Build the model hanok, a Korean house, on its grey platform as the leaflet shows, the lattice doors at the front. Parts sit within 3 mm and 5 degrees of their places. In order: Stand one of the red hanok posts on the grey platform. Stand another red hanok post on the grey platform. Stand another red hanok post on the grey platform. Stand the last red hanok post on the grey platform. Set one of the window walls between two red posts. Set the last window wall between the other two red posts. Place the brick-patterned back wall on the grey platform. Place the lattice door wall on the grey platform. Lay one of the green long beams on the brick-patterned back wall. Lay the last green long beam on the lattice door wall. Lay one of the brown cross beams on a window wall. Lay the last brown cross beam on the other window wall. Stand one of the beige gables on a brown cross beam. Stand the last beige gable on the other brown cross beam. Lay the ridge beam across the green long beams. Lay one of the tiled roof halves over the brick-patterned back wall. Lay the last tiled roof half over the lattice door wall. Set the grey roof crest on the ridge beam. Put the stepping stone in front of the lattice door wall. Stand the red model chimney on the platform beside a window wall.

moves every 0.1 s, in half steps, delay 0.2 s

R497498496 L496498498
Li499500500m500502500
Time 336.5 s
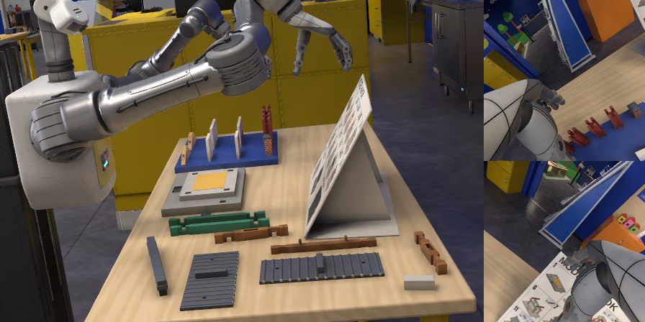C516 R543566666500600500600500503104t509490633i525612635m507613635r489613631e493547584 L497582764500600500400500497104t509510633i525388635m506387635r489387631e410582802

Li497500500m499521498r499511501
R498498499 Li494500500m498547484r499545493
Li493500500m500558458r500563468
Lm501542454r501554444
Li497500500m502518467r502525450
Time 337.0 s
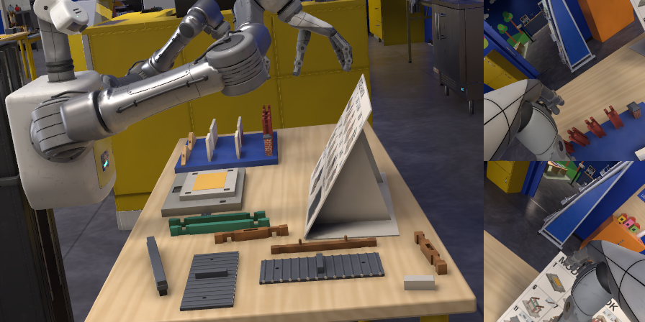C516 R543566666500600500600500503104t509490633i525612635m507613635r489613631e493546584 L497582764500600500400500497094t509510633i522388635m505412632r488404632e410582802

hold
Lm500501493r500500492
Lt500498501i500503501m500500495r500499497
R495490493t501503501i500497501m500496500r500496500 L505490496t501494501i500507501
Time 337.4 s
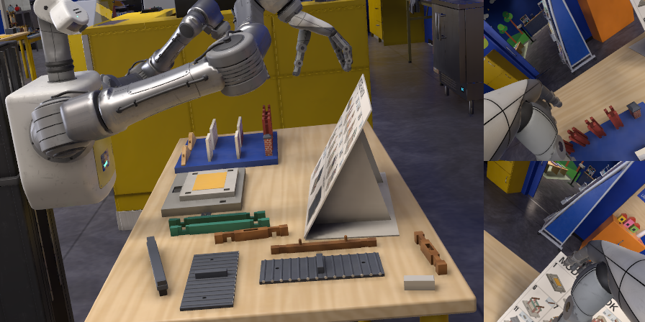C516 R543566666500600500600500503104t509490633i525612635m507613635r489613631e493546584 L497582764500600500400500497073t509510633i516388634m507453585r489457574e410582802

R494478486501496498500t501507501i500493501m500493500r500493500 L513478493t501491501i500510501
R486478459502488496500t502510500i500490500m500490500r500490500 L536484483t502490500i500510500
R476492424503478495500t502511500i500490499m500489500r500490500 L568504470501502498500t501493500i500510500e564486486
R472504397505472494500t502509499i500491499m500489500r500489500 L591516460501504498500i500510500e585508479
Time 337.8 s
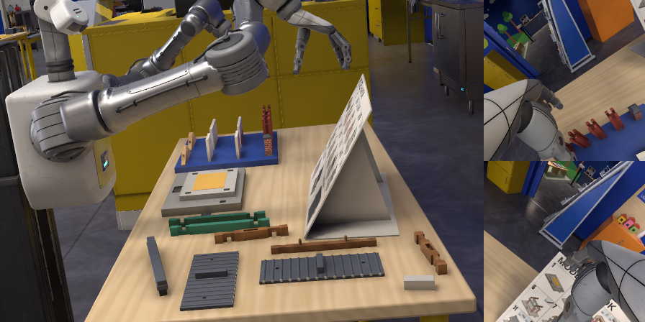C516 R543564665500600500600500504099t509493634i525609636m507609635r489609631e493546583 L498580764499600500400499497065t509506634i516396636m507453580r489456571e411579802

R472508390506468492500t501509500i500491500m500489500r500489500 L600522455t501498499i500511500
R469508391505468494500t502509500i500490500m500489500r500489500 L599526457501502498500t501494500i500511500
R466504392504468493500t502510500i500490500m500489500r500489500e453532374 L598524459499504497500t502491500i500504500
R464508391504468493500t502511500i500489500m500489500r500489500e442534375 L598526459t502490500i500504500
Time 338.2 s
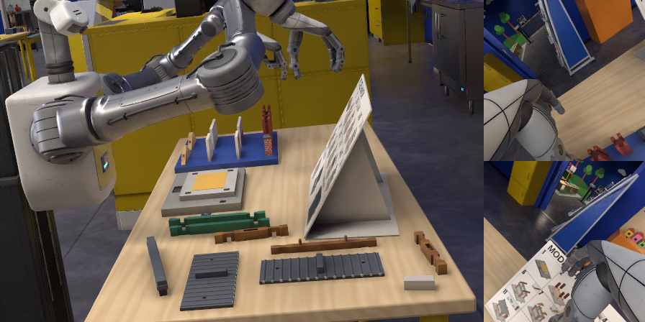C516 R538564646506600504597494523073t511506634i525596635m506595635r489595631e489552559 L516583757499600500400499499051t511498634i516409636m507453580r489456571e427579797

R465508389505468494500t502511500i500490500m500495500r500495500e430532380 L599526457500502496500t502490500
R468510388505468494500t500503500i500495500m500495500r500495500 L600526455502504496500t500498500i500506500
R468508388505468494500t500502500i500496500m500496500r500497500 L601526458t501484498i502520496m500500497r500500498
R467508390505468494500t500498500i500499500m500499500r500497500 L596530460t500501500i500499500m500499500r500501500
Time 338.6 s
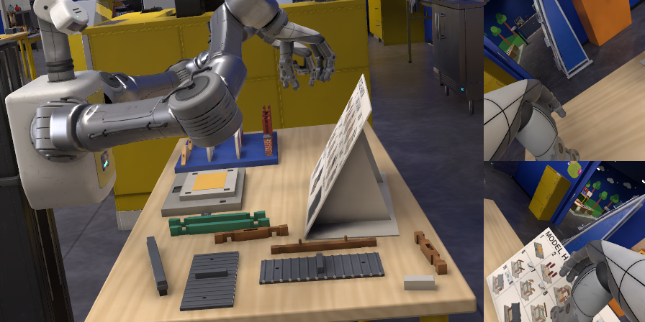C516 R531565624511599509589487544047t513519634i525582635m506582635r489583631e477559533 L537589748499600500400499501036t512487634i516415636m507453580r489456571e447583788

R467508390504468493500t500509499i500494499m500498499 L590534461500502496500t500499500i499494500m500500501
R467508390504468493500t500501500i500499500m500499500 L568536470r500500501
R469508391505468494500t500502500i500499500 L535538485
R470510394505468494500t500510498i499495499m500496499 L512528495501500498500
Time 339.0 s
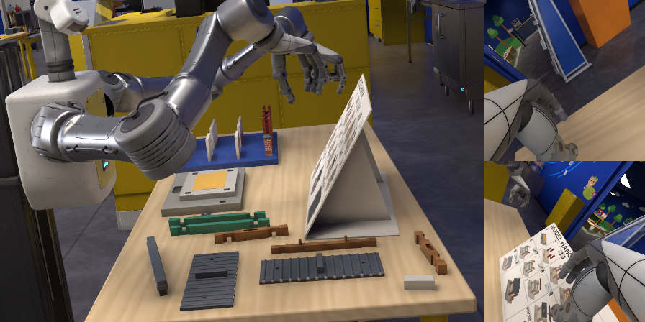C516 R525567601514598515575480563042t514521634i525578635m506580635r489580631e456564512 L558595740499600500400499503029t513482634i517420635m507453580r489457571e463586775

R471516401505470494500t500500501i500502500m500501500
R478524425503478495500m500501501
R487532460501488498500t499494501m500502501 L497500501
R495526484
